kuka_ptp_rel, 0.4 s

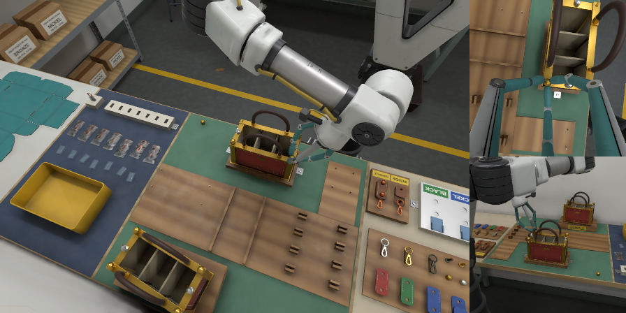R joints 96 29 -106 115 -97 99 99, 392 -136 137, 6 -40 -92, -97 21 -15, 11, tips 0 -13 199, 10 6 198, -10 6 198. Torso joints 391. Base. Camera 773 -84 740, -44 -28 -86, -49 87 -4

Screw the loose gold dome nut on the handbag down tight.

PTP_REL {A1 -1.90, A2 0.48, A3 1.81, A4 -0.10, A5 -1.03, A6 1.40, A7 42.59}
GRIP(0.0)
SET_thumb({thumb_x 0.0, thumb_y 1.3, thumb_z 0.1})
SET_index({index_x 1.5, index_y 0.2, index_z 0.4})
SET_torso({t1 1.9})
